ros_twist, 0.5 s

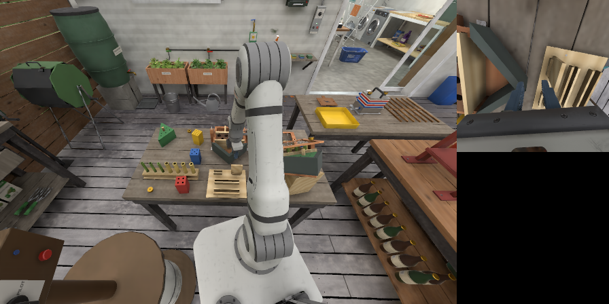R 507 -67 130, 0 0 -100, -100 5 0, 31. Base. Head -17 50. Camera -2 127 789, 62 -19 -76, -29 -96 0

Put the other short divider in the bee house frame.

twist: {linear: {x: -0.097, y: 0.007, z: -0.009}, angular: {x: 0.01, y: 0.01, z: -0.48}}
gripper: {position: 0.031}
cmd_vel: {linear: {x: 0.000, y: 0.000}, angular: {z: 0.000}}
head: {pan: 0.00, tilt: 0.00}
